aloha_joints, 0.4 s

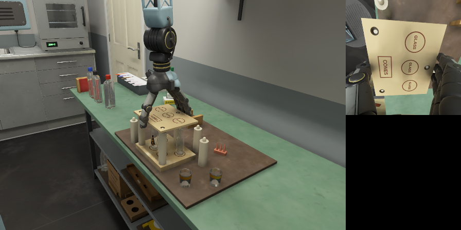R joints 42 57 3 118 -39 2 20, 488 -341 180, 7 -2 -100, 93 -36 7, 152, tips 0 -89 176, 30 90 178, 0 90 178, -30 90 178. Torso joints 853. Base. Camera -187 -835 550, 76 51 -40, 57 -82 2
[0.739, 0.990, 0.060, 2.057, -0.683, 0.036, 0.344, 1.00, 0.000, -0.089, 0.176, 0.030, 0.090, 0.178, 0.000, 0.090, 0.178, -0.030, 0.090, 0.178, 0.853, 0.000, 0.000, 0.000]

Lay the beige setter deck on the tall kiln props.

[0.732, 0.999, 0.053, 2.052, -0.681, 0.027, 0.345, 0.92, 0.000, -0.055, 0.184, 0.030, 0.069, 0.184, 0.000, 0.068, 0.184, -0.030, 0.069, 0.184, 0.853, 0.000, 0.000, 0.000]
